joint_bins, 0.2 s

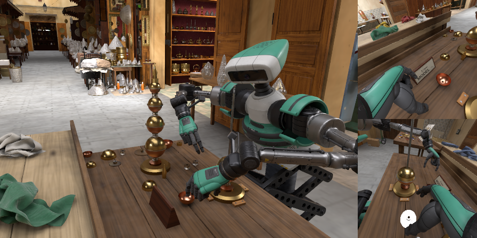R joints 110 66 -84 128 116 -56 -2, 410 -61 138, -35 19 -92, 43 90 3, 91, tips 15 -6 124, 24 100 125, 6 100 125, -10 40 66, -22 39 59. L joints 105 80 -84 111 105 -49 13, 561 232 112, -15 -39 -91, -94 35 0, 50, tips 15 -2 125, 15 -91 126, 7 -44 74, -10 -40 66, -21 -39 59. Torso joints 68. Base. Camera 950 877 578, -41 -87 -29, -91 42 2

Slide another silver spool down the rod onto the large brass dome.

112 147 126 128 134 124 94 243 128 128 128 128 128 128 128 128 128 128 128 128 128 128 128 128 128 128 128 128 128 128 133 128 128 128 128 128 128 128 128 128 128 128 128 128 128 128 128 128 128 128
